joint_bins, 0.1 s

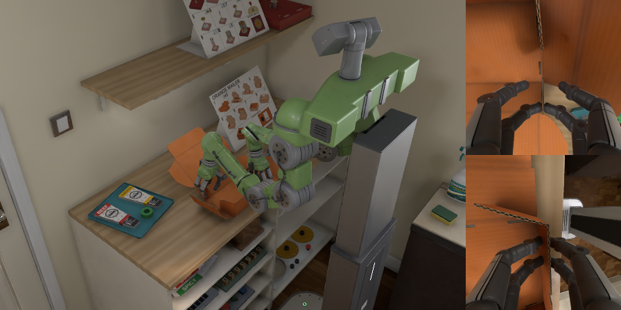R joints -18 -24 76 41 134 136 -32, 394 -75 47, -24 0 -97, -97 0 24, 0, tips 19 -6 145, 18 6 145, -18 7 146, -18 -5 145. L joints -10 -6 46 69 134 126 54, 529 124 81, 15 0 -99, 2 100 0, 46, tips 19 31 146, 18 -31 146, -18 -7 141, -18 7 139. Torso joints 801. Base. Camera -558 1215 1357, 53 -61 -58, -76 -65 0

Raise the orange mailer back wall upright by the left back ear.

128 124 128 133 129 125 130 0 128 128 128 128 128 129 128 128 128 128 128 129 127 126 129 129 126 131 128 94 128 128 128 128 128 128 128 128 128 128 128 128 128 128 128 128
